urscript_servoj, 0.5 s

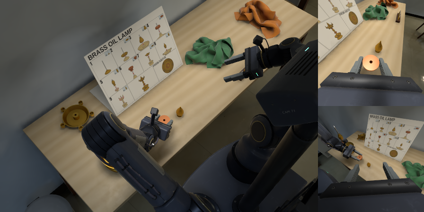R joints 26 -24 -17 132 41 57 73, 312 -280 289, 65 50 -57, 61 -79 0, 71. L joints -5 53 8 120 122 27 -6, 419 -66 62, 26 -77 -58, -95 -33 1, 47. Torso joints 498. Base. Camera -48 428 1199, 39 -39 -84, -70 -71 0
servoj([0.4512, -0.4112, -0.2999, 2.3126, 0.7167, 0.9865, 1.2663]) # right
rq_move(91) # right
servoj([-0.0905, 0.9218, 0.1332, 2.1023, 2.1305, 0.4689, -0.1024]) # left
rq_move(145) # left
set_torso([0.498])
set_base([0.000, 0.000, 0.0000])

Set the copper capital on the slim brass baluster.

servoj([0.4499, -0.4070, -0.3022, 2.3153, 0.7198, 0.9818, 1.2603]) # right
servoj([0.1643, 0.5344, 0.3318, 2.2931, 1.6800, 0.3511, 0.3425]) # left
rq_move(168) # left
set_torso([0.499])
set_base([0.000, 0.000, -0.0003])
